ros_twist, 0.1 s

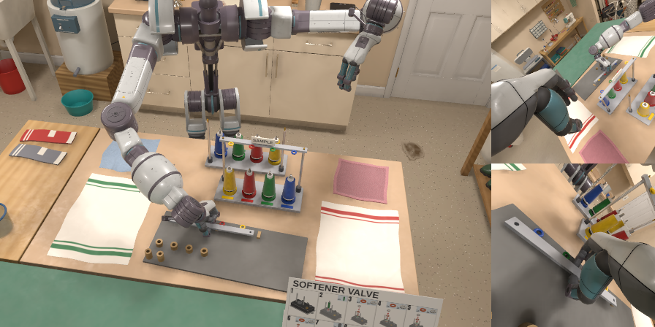R 721 -55 12, 9 25 -96, -94 35 1, 9, tips 24 36 133, 26 77 136, 9 54 93. L 524 454 505, 0 0 -100, -77 64 0, 46, tips 21 -25 153, 34 -91 155, 9 -91 154. Base. Camera 1786 -71 1372, -71 9 -69, 12 99 1

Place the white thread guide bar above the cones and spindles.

right_twist: {linear: {x: 0.000, y: 0.000, z: 0.000}, angular: {x: 0.00, y: 0.00, z: 0.00}}
right_gripper: {position: 0.005}
right_thumb: {thumb_x: 0.005, thumb_y: 0.033, thumb_z: -0.009}
right_index: {index_x: 0.014, index_y: -0.023, index_z: -0.016}
right_middle: {middle_x: 0.000, middle_y: -0.005, middle_z: -0.026}
left_twist: {linear: {x: 0.000, y: 0.000, z: 0.000}, angular: {x: 0.00, y: 0.00, z: 0.00}}
left_gripper: {position: 0.046}
left_thumb: {thumb_x: 0.000, thumb_y: 0.000, thumb_z: 0.000}
left_index: {index_x: 0.000, index_y: 0.000, index_z: 0.000}
left_middle: {middle_x: 0.000, middle_y: 0.000, middle_z: 0.000}
cmd_vel: {linear: {x: 0.000, y: 0.000}, angular: {z: 0.00}}
